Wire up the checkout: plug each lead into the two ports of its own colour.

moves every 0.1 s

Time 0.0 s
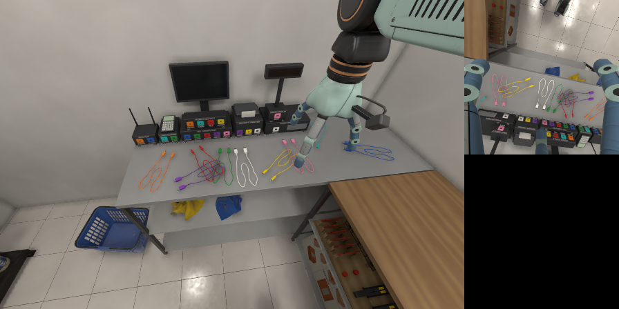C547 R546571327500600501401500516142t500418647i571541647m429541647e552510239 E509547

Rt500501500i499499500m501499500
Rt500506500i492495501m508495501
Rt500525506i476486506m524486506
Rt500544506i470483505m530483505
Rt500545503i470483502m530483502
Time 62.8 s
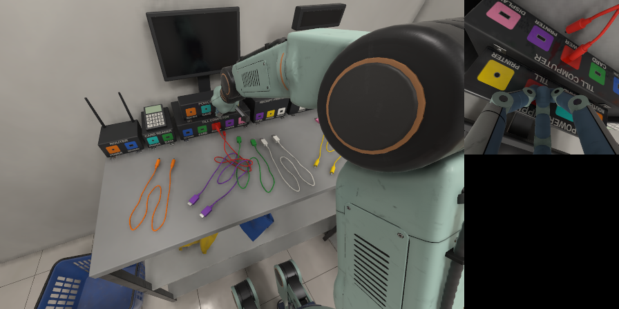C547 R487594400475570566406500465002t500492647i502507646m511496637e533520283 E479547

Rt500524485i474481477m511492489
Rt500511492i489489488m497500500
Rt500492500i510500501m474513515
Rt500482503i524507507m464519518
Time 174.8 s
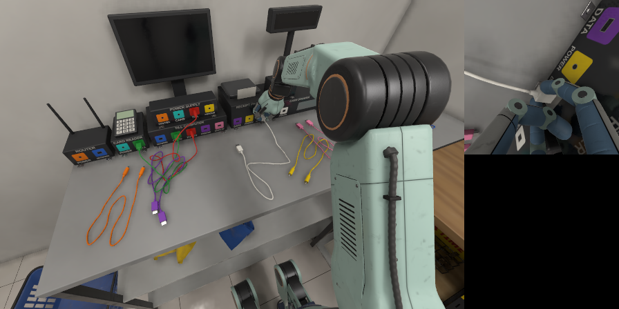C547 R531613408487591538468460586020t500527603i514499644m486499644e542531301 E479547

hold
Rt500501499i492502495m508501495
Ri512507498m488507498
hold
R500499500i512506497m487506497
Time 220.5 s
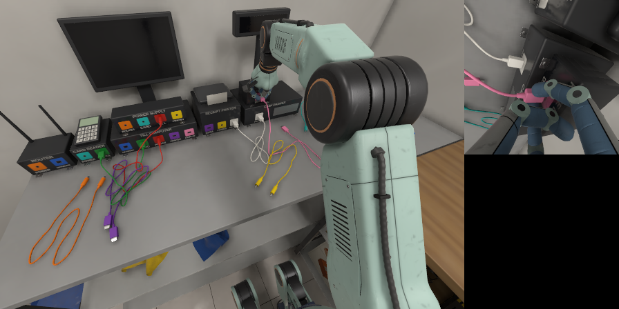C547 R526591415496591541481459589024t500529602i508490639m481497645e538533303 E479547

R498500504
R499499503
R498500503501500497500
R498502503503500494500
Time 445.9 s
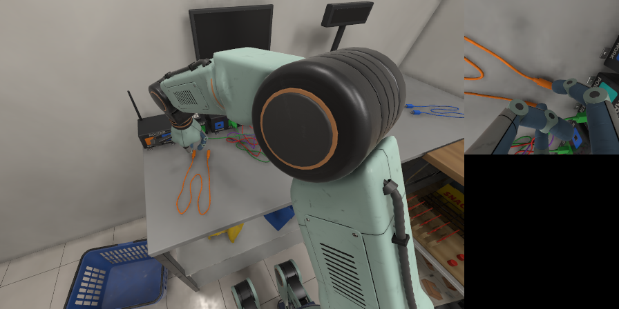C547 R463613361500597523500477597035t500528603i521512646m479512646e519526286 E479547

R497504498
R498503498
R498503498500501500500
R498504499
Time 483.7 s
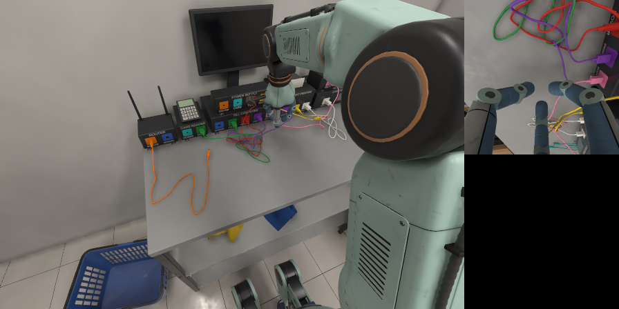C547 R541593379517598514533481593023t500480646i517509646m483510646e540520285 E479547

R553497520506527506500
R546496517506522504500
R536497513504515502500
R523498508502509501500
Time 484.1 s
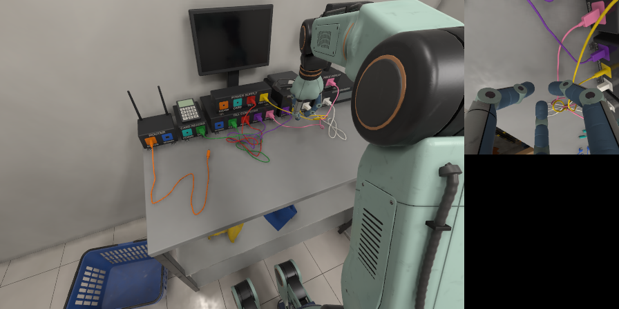C547 R561592386514598516562479575023t500480646i517509646m483510646e545523290 E479547

R514499505501504500500
R506499503
hold
R500500500
hold
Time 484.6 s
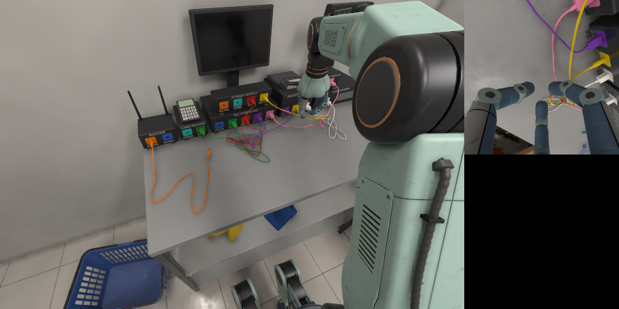C547 R565591388515598516565478573023t500480646i517509646m483510646e547523291 E479547

Rt500510501i504503501m496502501
Rt500531486m496502500
Rt500537473m496502500
Rt500536463i502501500
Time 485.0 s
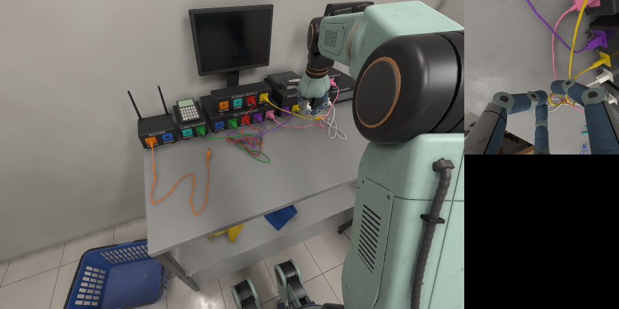C547 R565591388515598516565478573020t500507634i520512647m480512647e547523291 E479547

Rt500521471
Rt500511483
Rt500503491
hold
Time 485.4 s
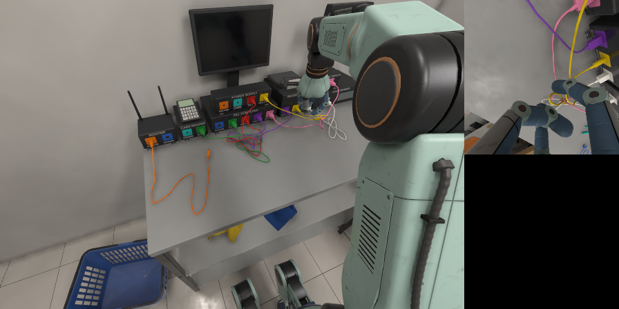C547 R565591388515598516565478573036t500529604i521512647m479512647e547523291 E479547

Rt500499497
Rt500499498
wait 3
B500498500
Rt500500501 B500492500
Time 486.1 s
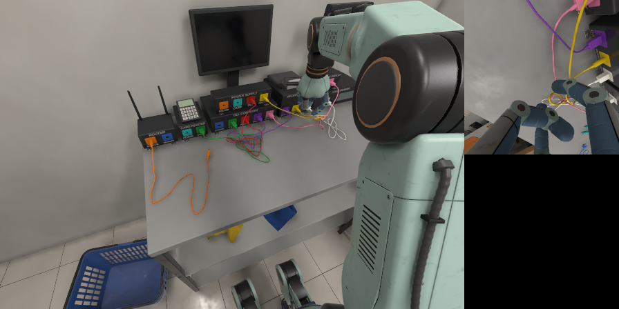C547 R565591388515597516565478573035t500528601i521512647m479512647e547523291 E479547

B500484500
B500477500
B500471500
B500469500
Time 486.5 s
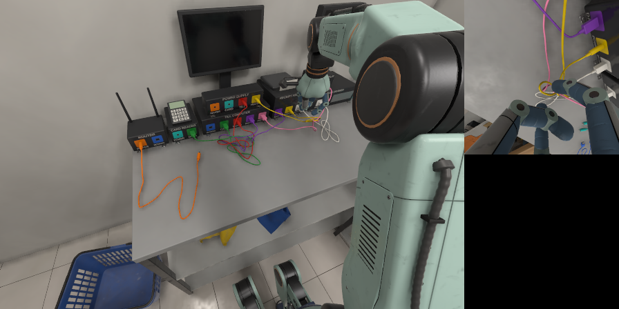C547 R565591388515597516565478573035t500528602i521512647m479512647e545523291 E479547

B500469500
B500472500
B500476499
B500482499
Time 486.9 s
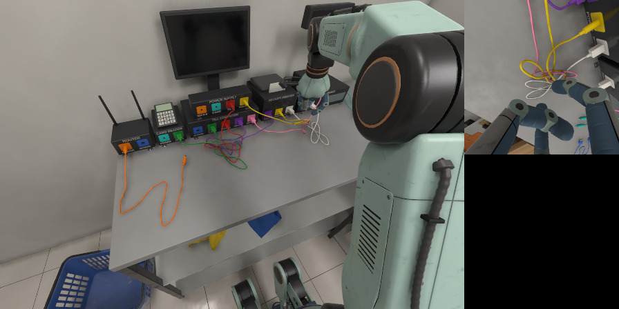C547 R565591388515598516565478573035t500528602i521512647m479512647e545523291 E479547

B500490500
hold
hold
hold
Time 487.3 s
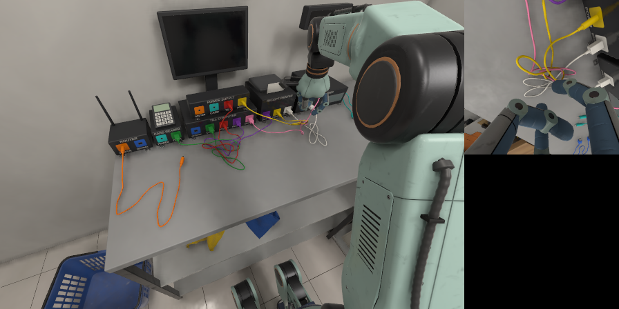C547 R565591388515598516565478573035t500528602i521512647m479512647e547523292 E479547

hold
hold
hold
R494501497500499500500
R485502494500498500500
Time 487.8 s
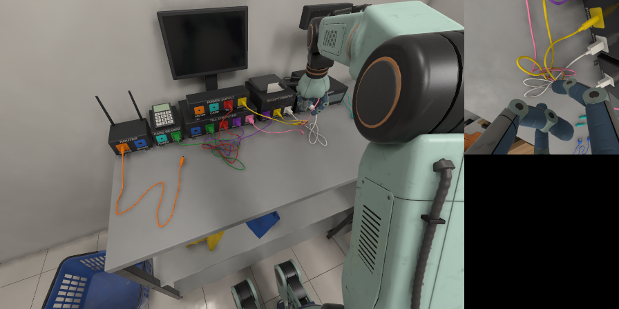C547 R564592387515598516564478573035t500528602i521512647m479512647e546523291 E479547

R472502489500496500500
R461504484500493500500
R453504481500491500500
R448503479500490500500
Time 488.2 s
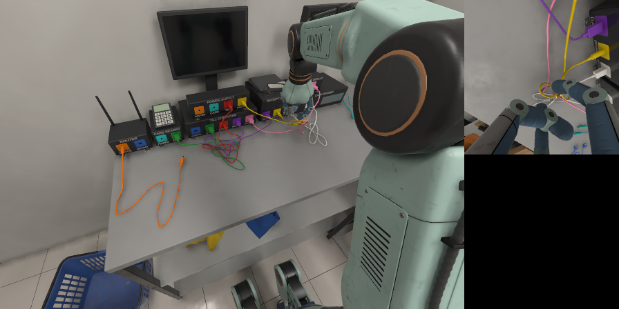C547 R548593381514597518557477579035t500528603i521512647m479512647e542519284 E479547

R447502479500490500500
R446502479500490501500
R448502480499490501500
R447501480499490501500
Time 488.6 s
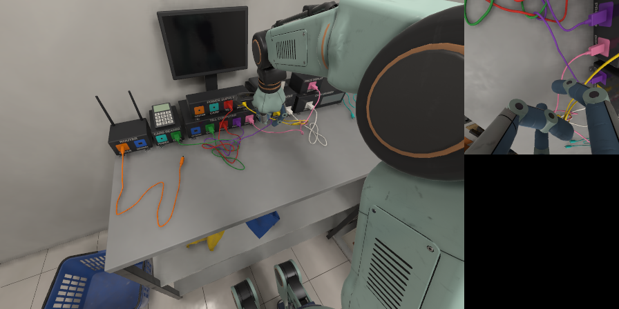C547 R525594372511597520545477587035t500528602i521512647m479512647e538517277 E479547

R447501480500490501500
R448501480500490501500
R447502480500490500500
R447502480500490500500
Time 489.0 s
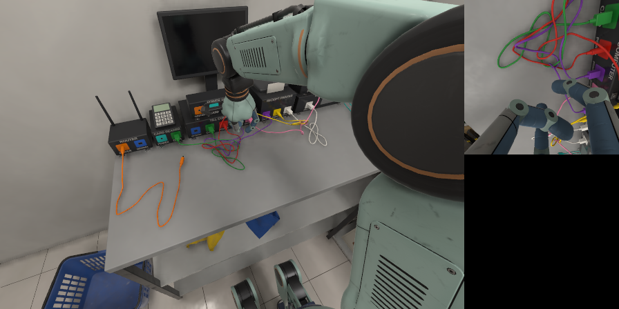C547 R502594364508597522531477592035t500528602i521512647m479512647e535516275 E479547

R446503481499490501500
R447504482499490501500
R446507484500489501500
R447510487500490501500
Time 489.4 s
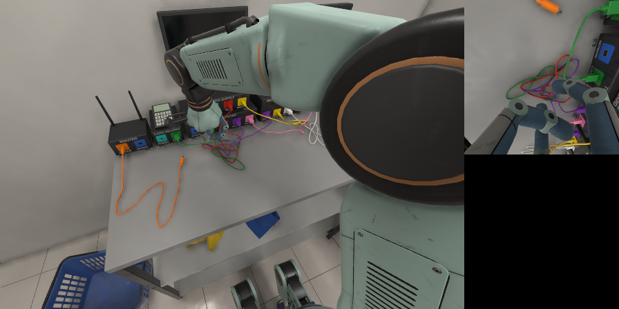C547 R478596356505597523517477596035t500528602i521512647m479512647e530518276 E479547

R449517491500490501500
R453522496500491501500
R465524499500493501500
R478523500500495500500
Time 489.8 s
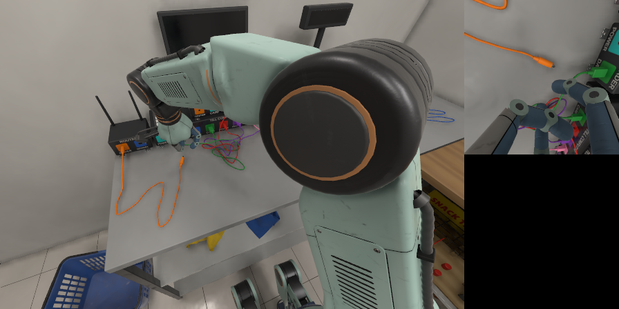C547 R459605353501597523505477597035t500528602i521512647m479512647e520524282 E479547

R490517500
R497511500500499501500
R500505500
hold
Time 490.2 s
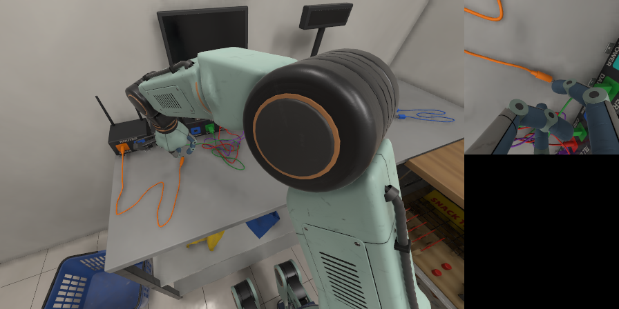C547 R456610353501597523502477597035t500528603i521512647m479512647e517525283 E479547

hold
R500500500
R499502499
R498504498
R498504498
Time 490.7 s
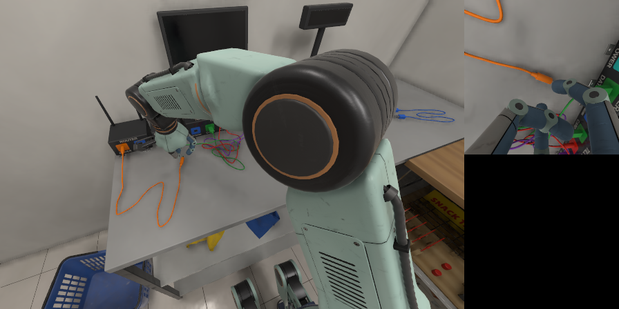C547 R455611353500597523502477597035t500528602i521512647m479512647e517526283 E479547

R498504498
R497505498500499500500
R497505498
R498504498
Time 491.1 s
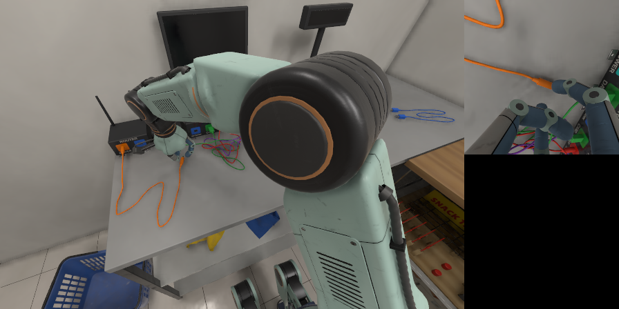C547 R454613352500597523501477597035t500528602i521512647m479512647e516526284 E479547

R498504498
R497504498
R497505498
R499505499
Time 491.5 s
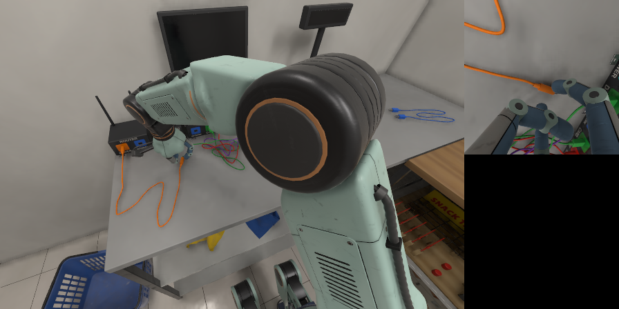C547 R453615351500597523501477597035t500528602i521512647m479512647e515526284 E479547

R500505500
R501505500
R500505500
R500504500
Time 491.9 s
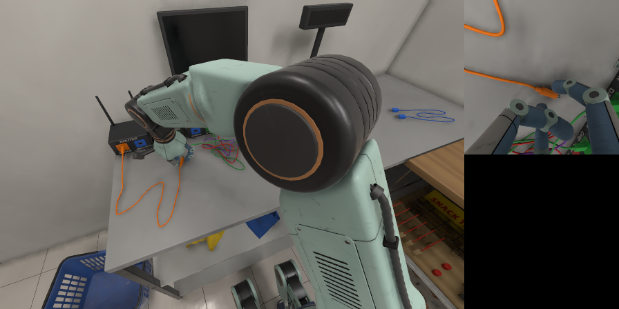C547 R453617351500597523501477597035t500528602i521512647m479512647e515527284 E479547

R500505500
R500505500
R500504500
R500504500
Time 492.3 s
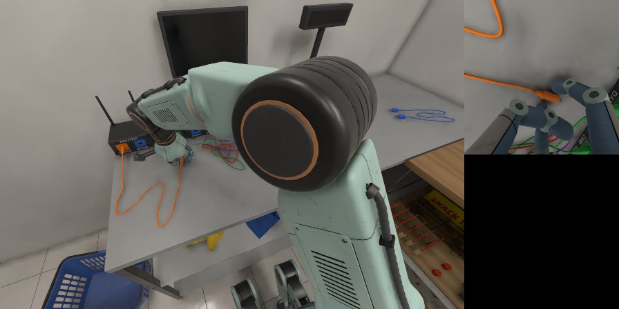C547 R453619351500597523501477597035t500528603i521512647m479512647e515527285 E479547

R500504500
R500504500
R500500500
Ri501501501
hold
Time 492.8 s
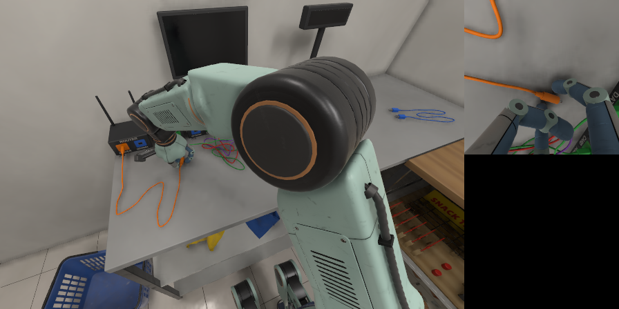C547 R453619351500597523501477597035t500528602i521512647m479512646e514527285 E479547

hold
hold
hold
R500499500i501500500
hold
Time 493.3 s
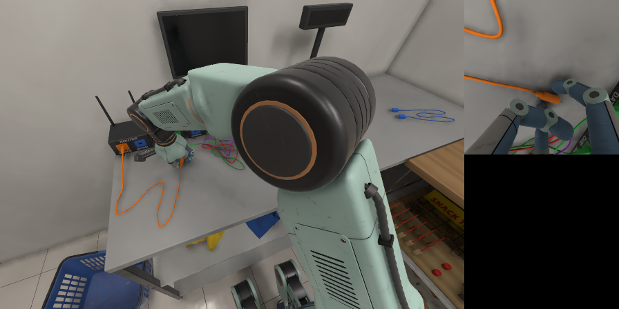C547 R453619351500597523501477597036t500528602i522513647m479512646e514527285 E479547

R500499500
Ri499500500
Ri499500500
hold
Ri492495500m509495500
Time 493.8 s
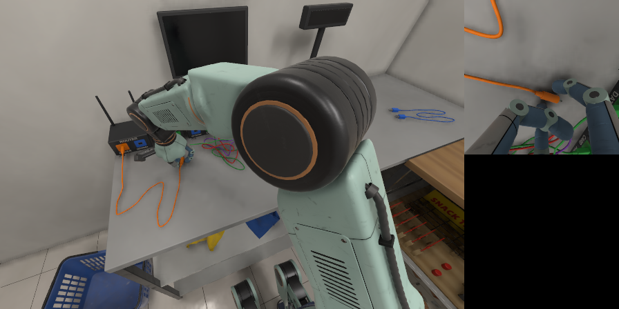C547 R453619351500597523501477597035t500528603i521513647m479512646e514527285 E479547

Ri479488492m520489493
Ri479488491m521488492
Ri482490491m517490491
Ri478490486m521490487
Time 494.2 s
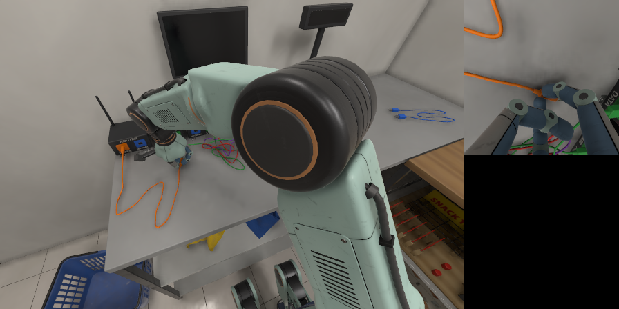C547 R453619351500597523501477597016t500528602i510502644m490502644e514527285 E479547

Rm522492486
Ri478495487m522494487
Rm522497488
Ri478498488m522498488
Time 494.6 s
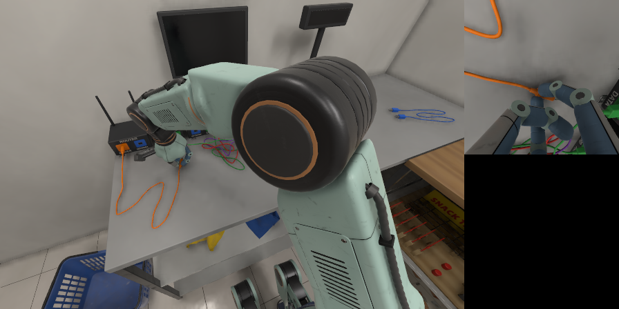C547 R453619351500597523501477597016t500528603i510498643m490498643e514527285 E479547

hold
hold
R500495500
R501487501500499500500
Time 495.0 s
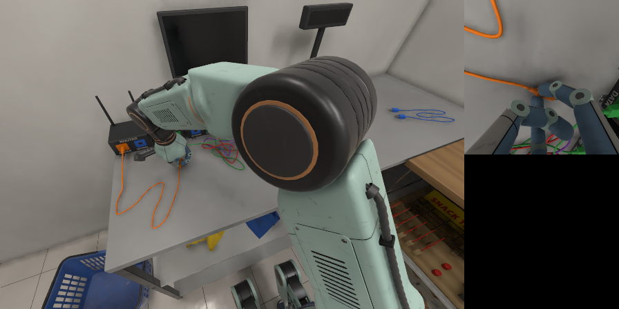C547 R453618351500597523501477597016t500528602i509498644m490499644e515527284 E479547

R506475506500496500500
R512466513500494500500
R520466521501491500500
R527470529501488500500
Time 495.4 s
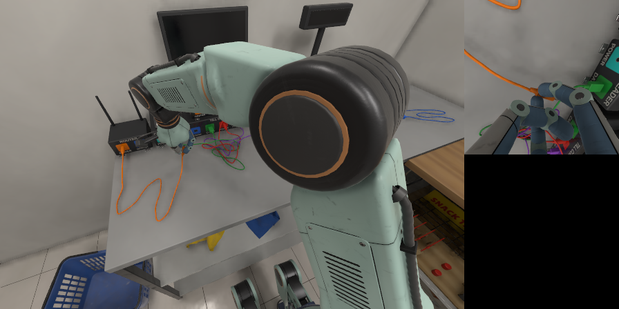C547 R458606357498597523493477597016t500528603i509498644m490499644e519524283 E479547

R530472532501487500500
R530474532501487500500
R526478534501487501500
R520484536501489501500
